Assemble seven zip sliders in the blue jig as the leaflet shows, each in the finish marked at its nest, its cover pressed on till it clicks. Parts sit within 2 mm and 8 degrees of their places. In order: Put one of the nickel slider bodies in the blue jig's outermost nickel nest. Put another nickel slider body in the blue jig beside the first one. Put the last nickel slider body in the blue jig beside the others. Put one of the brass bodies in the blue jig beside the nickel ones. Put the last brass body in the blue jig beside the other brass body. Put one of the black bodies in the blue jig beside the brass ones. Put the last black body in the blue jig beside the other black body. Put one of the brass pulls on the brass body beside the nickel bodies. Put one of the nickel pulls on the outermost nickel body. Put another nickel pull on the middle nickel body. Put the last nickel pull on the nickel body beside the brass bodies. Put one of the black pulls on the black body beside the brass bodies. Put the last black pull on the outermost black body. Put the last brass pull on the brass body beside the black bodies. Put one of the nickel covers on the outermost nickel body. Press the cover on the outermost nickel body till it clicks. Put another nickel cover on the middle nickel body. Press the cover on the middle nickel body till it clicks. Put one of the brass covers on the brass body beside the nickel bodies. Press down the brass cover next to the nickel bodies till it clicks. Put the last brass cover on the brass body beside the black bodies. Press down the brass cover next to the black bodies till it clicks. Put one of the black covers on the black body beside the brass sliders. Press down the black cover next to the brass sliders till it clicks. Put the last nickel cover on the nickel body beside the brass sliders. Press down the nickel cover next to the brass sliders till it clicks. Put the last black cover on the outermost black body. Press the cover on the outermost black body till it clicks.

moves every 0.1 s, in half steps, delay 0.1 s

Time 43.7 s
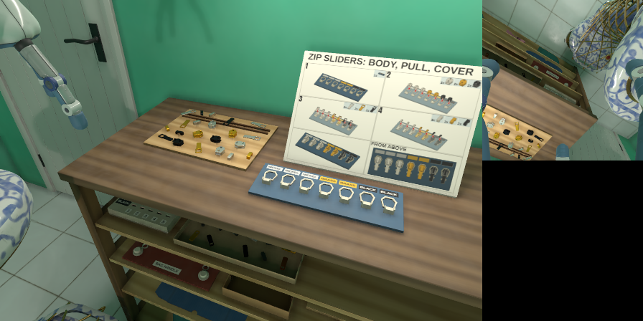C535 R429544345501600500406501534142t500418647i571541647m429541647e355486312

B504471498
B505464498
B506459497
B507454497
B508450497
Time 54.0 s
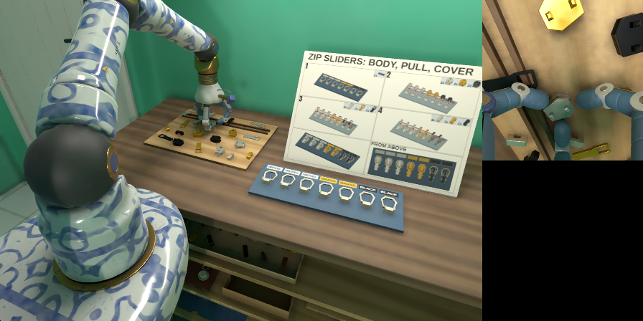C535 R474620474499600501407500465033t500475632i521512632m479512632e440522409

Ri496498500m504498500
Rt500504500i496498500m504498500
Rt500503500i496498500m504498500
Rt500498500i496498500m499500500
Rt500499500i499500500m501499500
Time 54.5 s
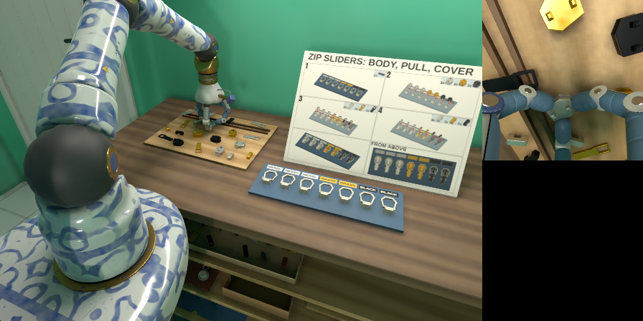C535 R474620474499600501406500465022t500481633i516509633m483510633e440522409

Rt500502498i498499498m504498497
Ri498499498
Rt500502499m503498498
hold
Rt500502499
Rm503497498
hold
R500496500i498499499
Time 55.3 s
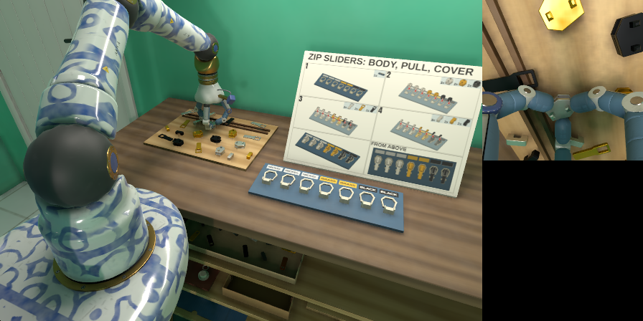C535 R474620474499600501407500465022t500481632i515509632m483510632e440522409

R501488498
R501478498t500503499m504497498
R502470496500502500500i498499499
R510468483500516500500
R522470468500534500500t500503498
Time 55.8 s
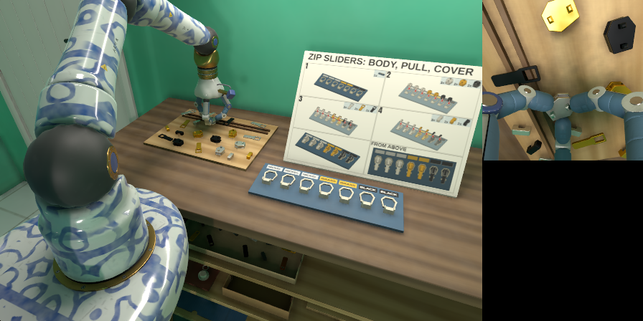C535 R475614473500600501405500470021t500481633i515509632m483510633e440517407

R526478459500550500500
R528486456498562499500i497499499m504496497
R528492456497566501500e487488489
R531496455500566500500e488490492
R531498455500566500500e491488491
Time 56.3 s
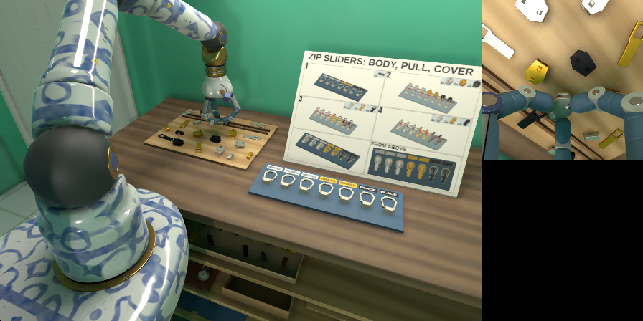C535 R483611461500600501404500526021t500481633i515509632m483510633e437511403

R529498454500566500500e494490495
R529500454498566499500e494494495
R529500454498564499500e495496496
R529500454500564500500e495496496
R529500454500566500500e496498498
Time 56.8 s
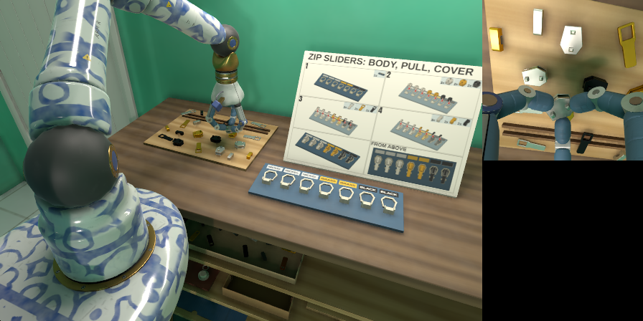C535 R491611448501600501438499579021t500481633i515509632m483510633e436509401

R529498454499566502500e498500499
R529498454499566502500e499502502
R531500455498564499500
R529500454498564499500
R530500452500566500500
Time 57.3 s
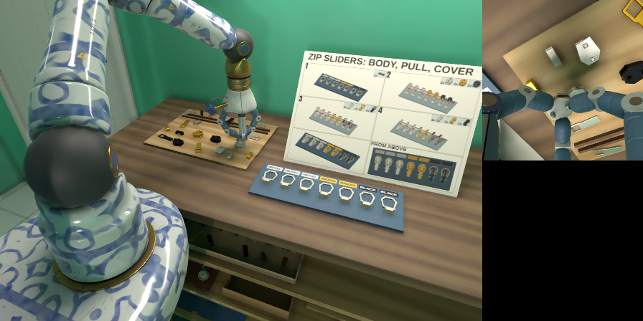C535 R499611435500600501498499600021t500481633i515509632m483510633e436509401

R529500454500566500500e502506505
R529500454498566499500e500512509
R529500454498564499500e505510507
R531500455500564500500e509510509
R531502455500566500500e511512510
